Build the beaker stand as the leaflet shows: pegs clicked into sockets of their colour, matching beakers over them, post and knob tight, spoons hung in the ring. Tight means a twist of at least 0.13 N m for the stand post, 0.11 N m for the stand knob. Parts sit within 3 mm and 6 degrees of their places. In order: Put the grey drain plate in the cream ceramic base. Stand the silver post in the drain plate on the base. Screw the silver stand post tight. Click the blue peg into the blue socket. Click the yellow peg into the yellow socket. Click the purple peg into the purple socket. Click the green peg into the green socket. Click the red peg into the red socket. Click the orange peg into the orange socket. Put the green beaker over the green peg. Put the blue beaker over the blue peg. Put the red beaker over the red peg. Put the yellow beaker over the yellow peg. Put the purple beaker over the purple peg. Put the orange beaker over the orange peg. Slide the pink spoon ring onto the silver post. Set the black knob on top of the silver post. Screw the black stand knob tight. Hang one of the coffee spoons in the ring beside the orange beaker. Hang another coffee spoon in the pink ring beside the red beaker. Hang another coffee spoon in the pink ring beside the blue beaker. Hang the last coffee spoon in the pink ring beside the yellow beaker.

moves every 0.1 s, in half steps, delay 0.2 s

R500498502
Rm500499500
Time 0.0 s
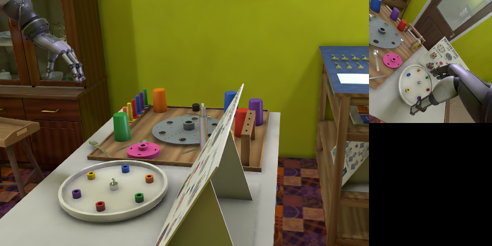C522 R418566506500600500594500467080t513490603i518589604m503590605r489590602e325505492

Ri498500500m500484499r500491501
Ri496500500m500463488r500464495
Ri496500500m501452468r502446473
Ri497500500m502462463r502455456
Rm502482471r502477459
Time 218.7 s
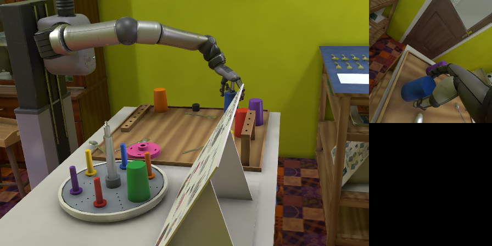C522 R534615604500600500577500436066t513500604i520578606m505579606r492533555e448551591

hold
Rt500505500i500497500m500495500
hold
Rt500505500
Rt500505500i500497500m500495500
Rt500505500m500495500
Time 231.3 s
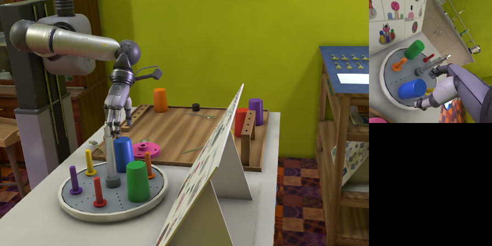C522 R453599499500600502470502405066t513500604i520579605m505578605r492534555e387544538

R589492565496454500500e548480515
R594498568496452500500e550484517
R594500568496450500500
R594500568496450498500
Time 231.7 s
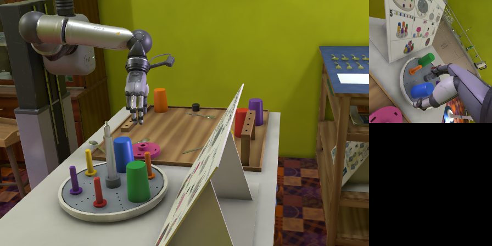C522 R467594508499600499493499400066t513500604i520579605m505578605r492534555e393539540

R594498568496450498500
R592498569496452498500
R594500570496452498500
R594502570498450496500
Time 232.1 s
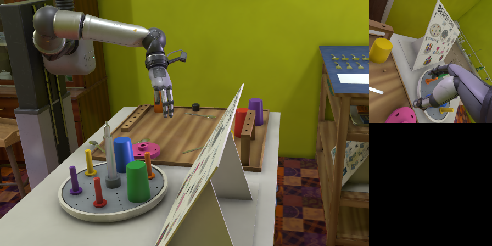C522 R483595519500600497522497402066t513500604i520579605m505578605r492534555e402536543

R594506568498450496500e551506525
R592508569498450496500e551512525
R592510569496452496500e553516528
R592510569496452496500
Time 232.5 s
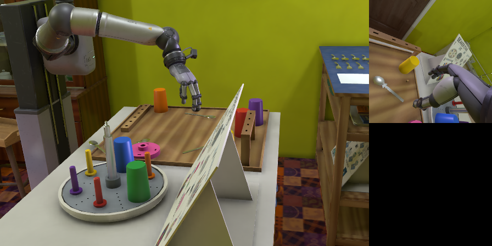C522 R499595530502600495548495413066t513500604i520579605m505578605r492534555e411535548

R592512569498450496500
R592512567498450496500
R592516567497450494500
R590520567497452494500
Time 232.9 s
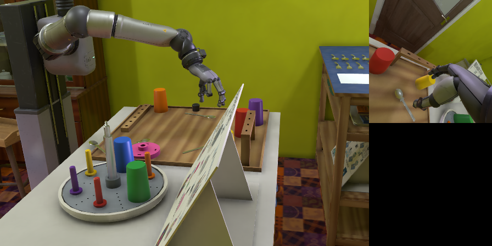C522 R515598541505600494571492430066t513500604i520579605m505578605r492534555e421538553

R585524565497454494500
R581526560500456496500
R566522549500462496500
R548518537500472496500
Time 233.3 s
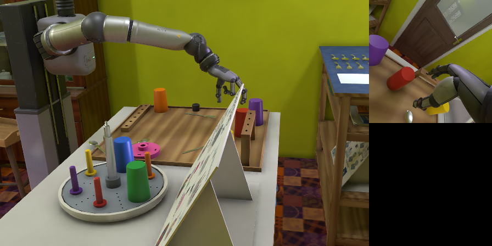C522 R530601551509599495587490452066t513500604i520579605m505578605r492534555e431543560

R528510521
R513504513500492498500
R503500506
hold
